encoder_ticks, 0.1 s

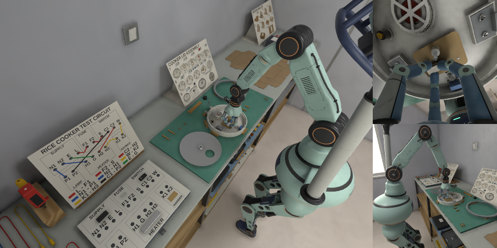R joints 5 31 121 5 21 140, 397 -29 39, 0 2 -100, -85 -52 -1, 13, tips 0 -15 146, 12 7 146, -13 7 146. Torso joints 283. Base. Camera 98 824 967, 39 -55 -74, -79 -62 4
2100,2399,3423,2101,2285,3637,13,0,-15,146,12,7,146,-13,7,146,283,0,0,2048

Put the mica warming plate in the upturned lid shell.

2100,2402,3422,2101,2283,3637,0,0,-8,143,8,4,144,-7,0,142,283,0,0,2048
